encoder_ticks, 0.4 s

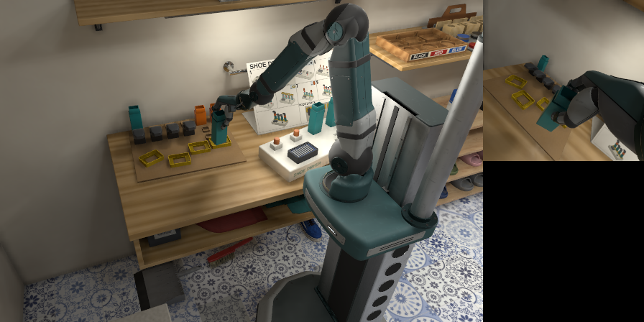R joints 65 8 136 -14 17, 285 -433 1011, 27 -16 -95, 18 -96 21, 30, tips 15 24 124, 23 70 125, 6 70 125. Torso joints 628. Base. Camera 647 667 1751, -29 -73 -62, -93 37 1
2793,2135,3591,1887,2245,30,15,24,124,23,70,125,6,70,125,628,0,0,2048

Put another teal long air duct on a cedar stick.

2792,2135,3591,1887,2245,16,18,54,114,22,54,121,5,56,120,628,-124,0,2048
